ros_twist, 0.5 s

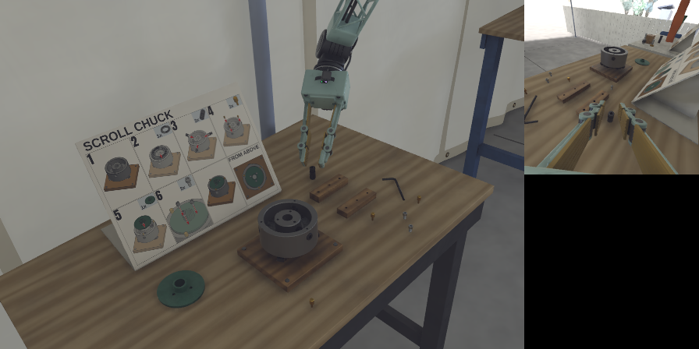R 148 -754 922, 70 41 -58, 51 -86 0, 34. Camera 922 -4 1597, -52 -65 -56, -75 66 -8

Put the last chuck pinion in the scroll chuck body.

twist: {linear: {x: 0.006, y: 0.002, z: -0.020}, angular: {x: 0.01, y: 0.00, z: 0.00}}
gripper: {position: 0.009}
